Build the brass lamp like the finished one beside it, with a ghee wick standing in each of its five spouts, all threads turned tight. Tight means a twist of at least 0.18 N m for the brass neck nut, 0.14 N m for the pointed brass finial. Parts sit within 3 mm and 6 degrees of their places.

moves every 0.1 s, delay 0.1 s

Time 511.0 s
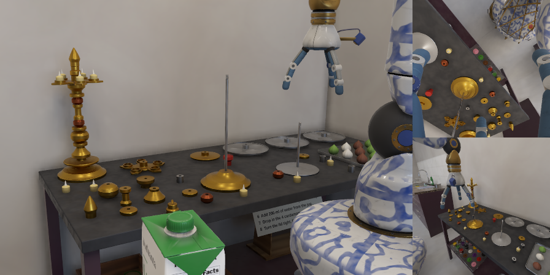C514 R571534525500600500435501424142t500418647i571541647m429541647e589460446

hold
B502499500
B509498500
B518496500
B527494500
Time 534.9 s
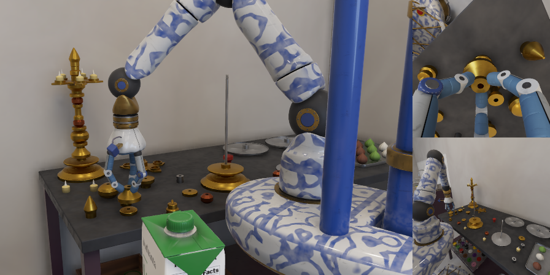C514 R451594504499600501423499564021t500481646i515509646m484510646e512477500

R499509501500500501500
R499509501
R500508501t500508496i489495495m511493494
R500505500t500503499i496498498m504497498
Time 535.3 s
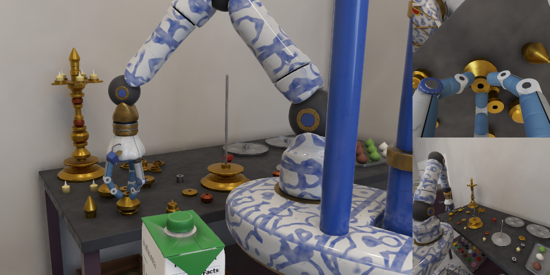C514 R450598505498600501423498564021t500481646i515509646m484510646e510478501

Rt500499500i501500500m499500500
R500500500t500499500i501501500m499501500
Rt500498500i501501500m498501500
Rt500498500i502501500m498501500
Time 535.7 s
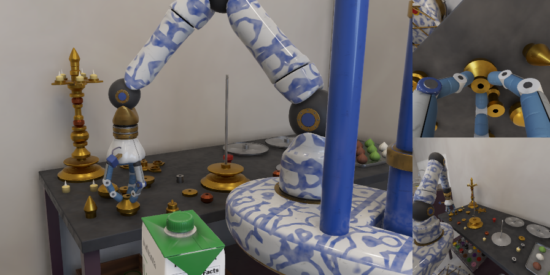C514 R450600504498600501423498564025t500479646i517510646m482511646e509479501

Rt500494500i506503500m495503500
Ri506503500m496502500
hold
hold
Rm499500500
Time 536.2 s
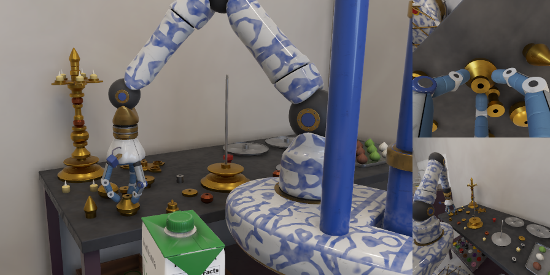C514 R450600504498600501423498564036t500474646i522513646m478513646e509479501

hold
hold
R500495500
R501489500t500497500i503502500m497502500
R503482498t500491500i508505500m492504500
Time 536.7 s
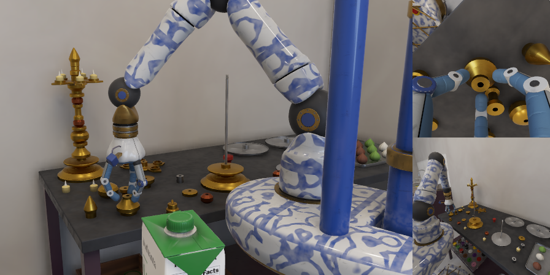C514 R450598505498600501423498564037t500473646i523513647m477513646e509479501

R505479496501500501500t500486500i512507500m488507500
R507482494t500484500i515508500m486508500
R507488494501500501500t500487500i512507500m488507500
R506497495501500501500
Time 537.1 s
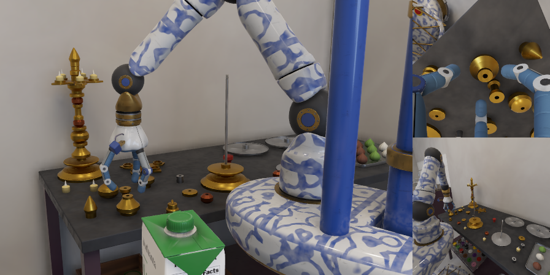C514 R453591503497600503423496564068t500457646i536521647m464521647e515474498

R505507496501500502500t500497500e501500500
R504516497502500502500
R503521498
R502518498501500501500
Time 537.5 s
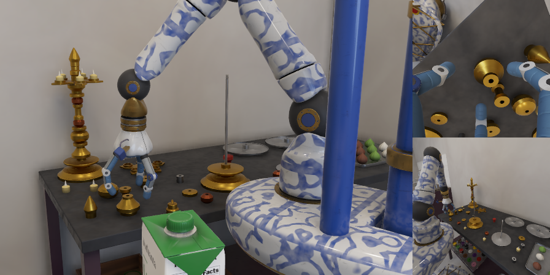C514 R454595501494600505423492564079t500452646i541524647m459524647e515473497

R502513499
R501506500
R500502500
hold
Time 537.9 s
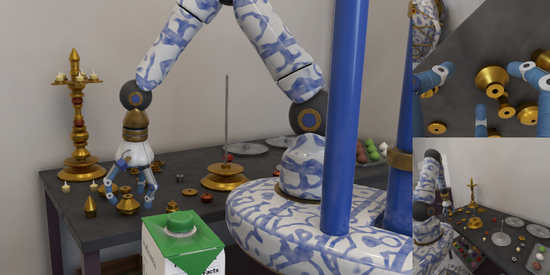C514 R455599501494600505423492564079t500452646i541524647m459524647e512475497

hold
R499507501
R498513501
R498515501
R500512500t500503500i498498500m502499500
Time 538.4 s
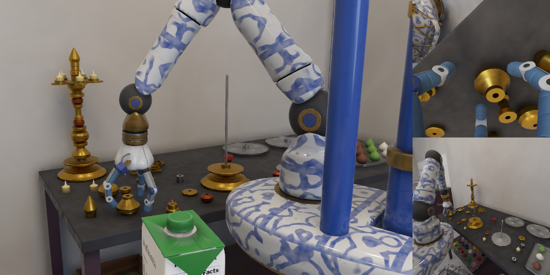C514 R454602501494600505423492564079t500452646i541524647m459524647e510477497

R500508500t500508500i493496500m507496500
R500504500t500512500i490494500m510494500
Rt500512500i490494500m510494500
Rt500500499i499500500m501500500
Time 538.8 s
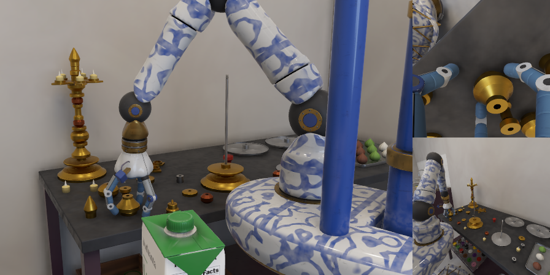C514 R454606501494600505423492564064t500462647i535520647m464520647e508479497

Rt500500499i495498498m505498498
Rt500503498i489496497m511496497
Rt500508498i486493496m514493496
hold
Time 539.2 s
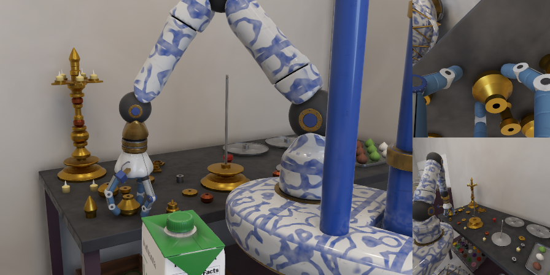C514 R454606501494600505423492564060t500464645i535518646m465518646e507479497

Ri487496497
hold
hold
hold
R500490500
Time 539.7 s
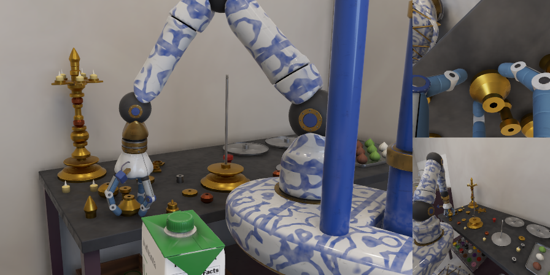C514 R454606501494600505423492564054t500470644i534515646m465515646e507479497

R501479500
R503468503500502501500
R506461506500505500500
R514457512500511500500
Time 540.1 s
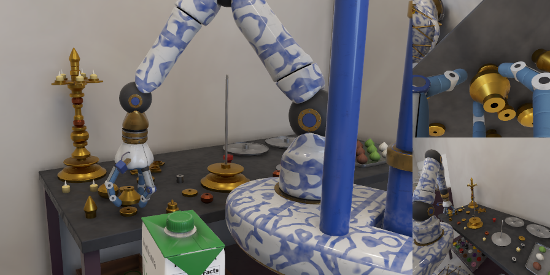C514 R455596502493600506425491565054t500470644i534515646m465515646e516473496

R522457519501518500500
R527458523501521500500
R528458524500522499500
R528458524500522499500
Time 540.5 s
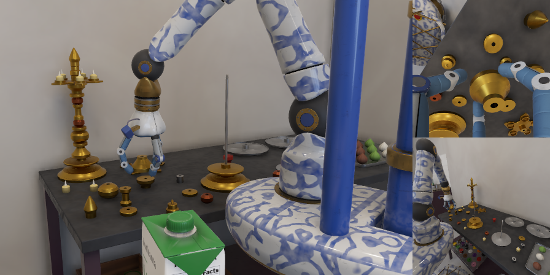C514 R463580508494600508441490580054t500470644i534515646m465515646e529466492

R528458524500522499500
R528458524500522499500
R527458524500522499500
R527458524501522500500
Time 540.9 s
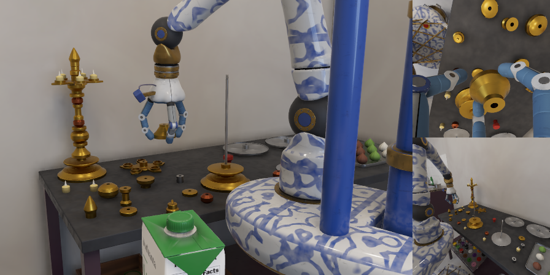C514 R476562518497600508470491595054t500470644i534514646m465515646e543461484

R527457524501522499500
R528457525501522499500
R528458525501522499500
R528458525500522499500
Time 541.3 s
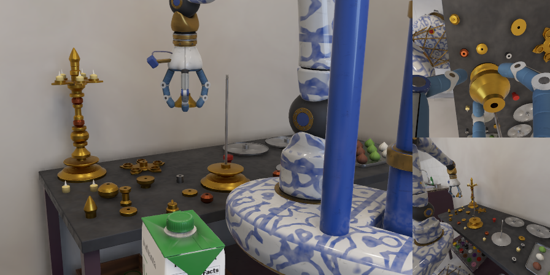C514 R488544528499600510502490600054t500470644i534515646m465515646e553460478

R528459525500523499500
R530464528501523499500
R534471531501523499500
R537481533500522499500
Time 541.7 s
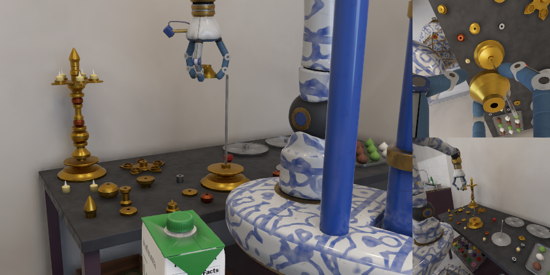C514 R500527539503600509535490593054t500470644i534514646m465515646e556460476

R536490532500520499500
R529496525501515499500
R520498517501511499500
R510499509
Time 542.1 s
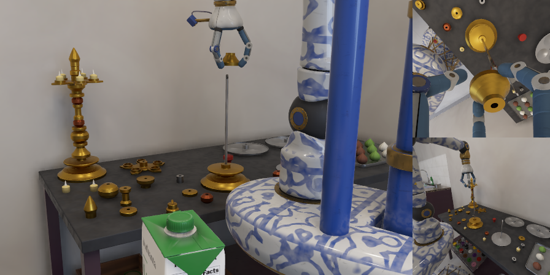C514 R516522552506600508560490580054t500470644i534514646m465515646e556460478

hold
hold
hold
hold
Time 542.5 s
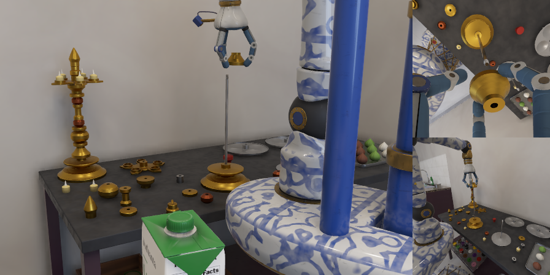C514 R518522554507599508563490577054t500470644i534514646m465515646e556460479

hold
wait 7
R493504501
R486509502501500499500
R485510502
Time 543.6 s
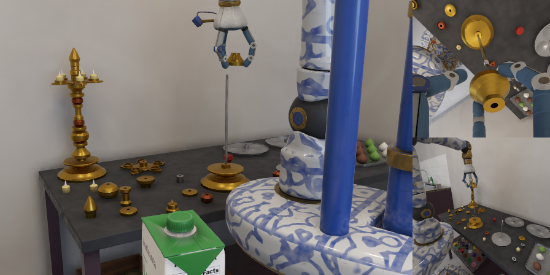C514 R517522554507599508563490577054t500470644i534514646m465515646e555460480

R490508501501500500500
R495508500
R498508500
R500509500
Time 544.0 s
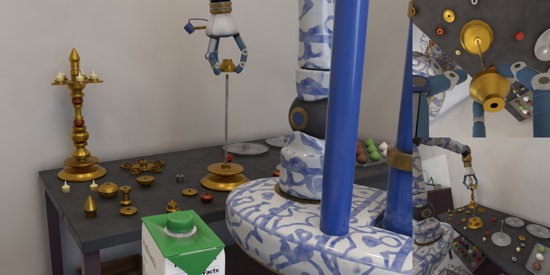C514 R512527555507599509563488577054t500470644i534514646m465515646e553460482

R501511500
R501516500501501500500
R500520500502500499500
R499523499505500496500
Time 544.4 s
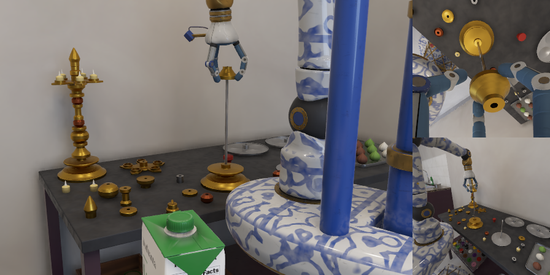C514 R513534555508599510564487576054t500470644i534514646m465515646e553460482

R499524498508500493500
R499525498510500492500
R499527499510500492500
R499531499508500493500
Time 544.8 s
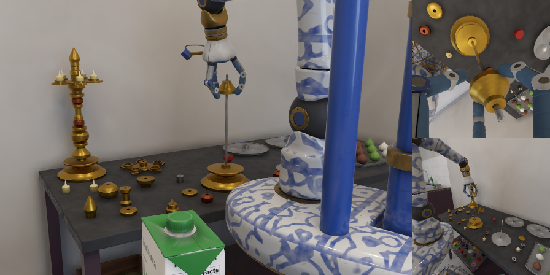C514 R512543555516597519562475574054t500470644i534515646m465515646e552460482

R499535499506500495500
R499540499
R500544499502500499500
R500546500
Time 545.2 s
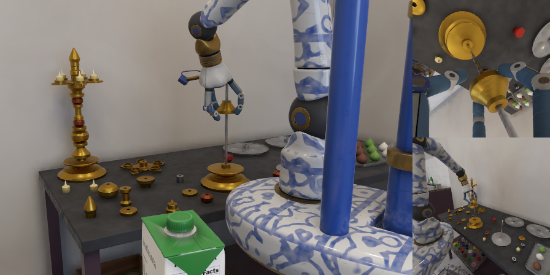C514 R512561555524593528560463571054t500470644i534514646m465515646e546461489

R500546499
R500546499
R500544500
R500536500e483510522
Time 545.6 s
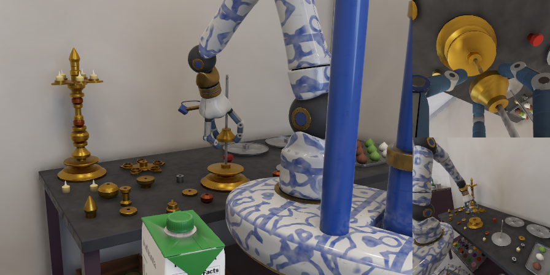C514 R512579555524593528559463571054t500470644i534514646m465515646e539464496

R500527499
R500518499
R499512500i488497497m512497497
R500506500t500496501i493500499m508499499
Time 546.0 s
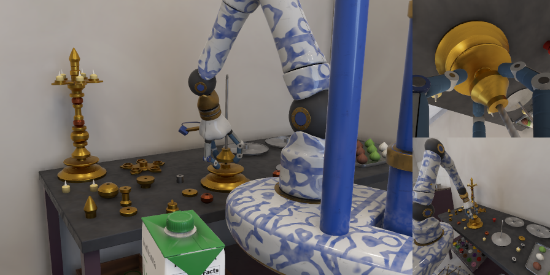C514 R512592555524593528559463571053t500470644i534514646m465515646e532468504

R500502500t500487502i502505500m499504500
Rt500481503i508508501m493508501
Rt500479504i508509501m493508501
Rt500478503i506506500m494507500
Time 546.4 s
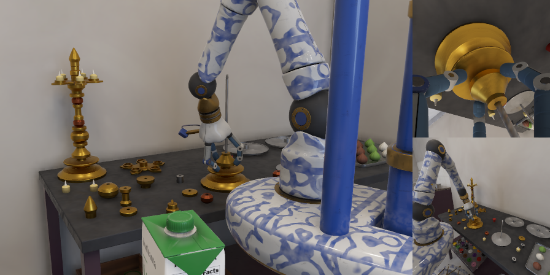C514 R512594555524593528559463571059t500469643i536518646m463518646e531469505

Rt500477503i502503500m498503500
Rt500475503
Rt500474503
Rt500473503
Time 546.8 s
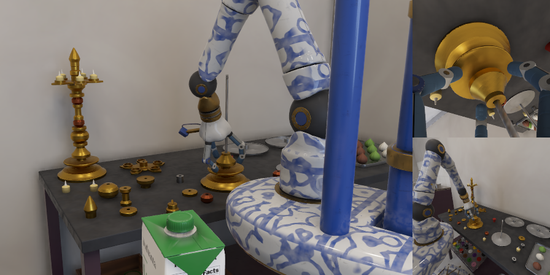C514 R512593555523593528560463571073t500463644i542524647m458524647e532468504

Rt500472502
Rt500472501
Rt500471501
Rt500472500
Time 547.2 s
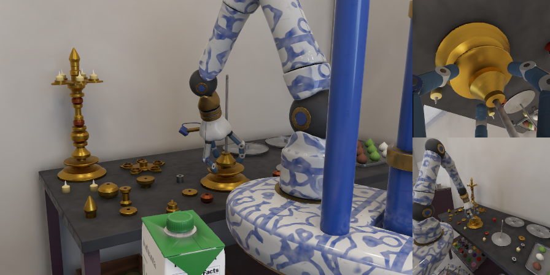C514 R512592555523593528560464572077t500457645i542524647m458524647e532468504

Rt500472500
R500506499t500472500
R500503500t500487500
R500496500t500515501
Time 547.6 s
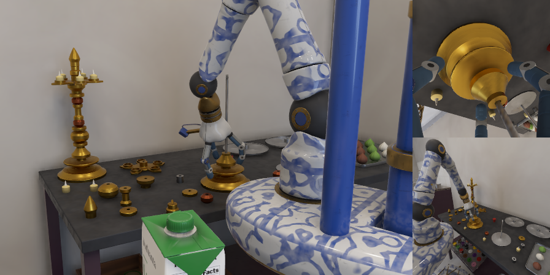C514 R512594555523593528560464572093t500432646i542524647m458524647e531469505

R500495500t500520501
R500496501500500500500t500515500
R500496501
R500497500
